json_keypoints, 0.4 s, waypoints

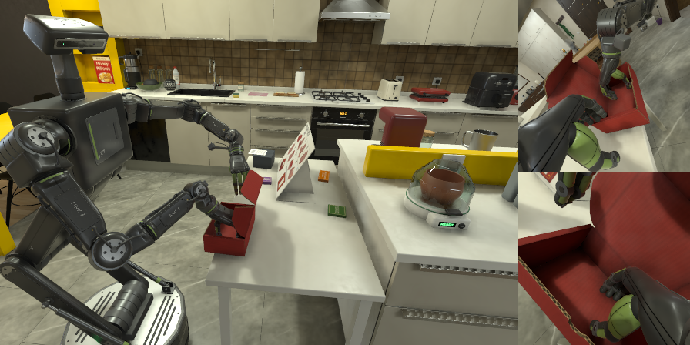R 484 -7 757, 0 0 -100, 98 19 0, 48, tips 14 15 124, 21 78 126, 4 77 125, -12 77 121, -27 80 109. L 486 179 849, 8 -18 -98, -25 95 -19, 62, tips 15 -8 124, 21 -85 125, 4 -85 125, -13 -86 121, -28 -88 109. Base. Camera 630 -802 1394, -5 90 -43, 100 7 2
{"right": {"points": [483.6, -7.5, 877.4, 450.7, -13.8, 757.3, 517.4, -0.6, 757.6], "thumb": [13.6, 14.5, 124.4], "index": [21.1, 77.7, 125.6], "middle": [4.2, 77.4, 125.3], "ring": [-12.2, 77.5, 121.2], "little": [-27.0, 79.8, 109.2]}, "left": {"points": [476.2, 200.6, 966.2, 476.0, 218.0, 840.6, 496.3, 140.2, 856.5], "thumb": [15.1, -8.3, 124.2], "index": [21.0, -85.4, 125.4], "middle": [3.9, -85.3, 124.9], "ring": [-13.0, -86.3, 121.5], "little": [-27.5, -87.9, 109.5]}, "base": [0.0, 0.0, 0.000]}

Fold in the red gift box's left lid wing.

{"right": {"points": [480.4, -9.4, 861.2, 454.3, -14.9, 741.2, 506.5, -5.1, 741.2], "thumb": [20.7, 23.1, 124.3], "index": [20.2, 79.8, 126.0], "middle": [4.3, 77.9, 125.3], "little": [-27.1, 80.0, 109.2]}, "left": {"points": [506.2, 232.4, 966.1, 471.0, 241.4, 844.7, 506.7, 169.3, 856.3], "index": [20.6, -85.4, 125.3], "middle": [4.0, -85.5, 124.9], "ring": [-13.0, -86.5, 121.5], "little": [-27.4, -87.4, 109.5]}, "base": [0.0, 0.2, 0.000]}
